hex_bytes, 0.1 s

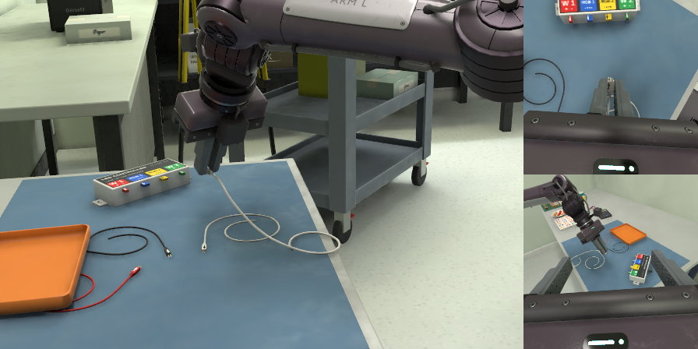R -8 103 1233, -39 26 -88, -91 4 41, 110. L -87 317 939, -26 87 42, 85 0 53, 9. Camera 400, -1 34 94, 100 4 0

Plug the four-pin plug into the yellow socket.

8008008008008008000008AA8098D682D7F3787FF4
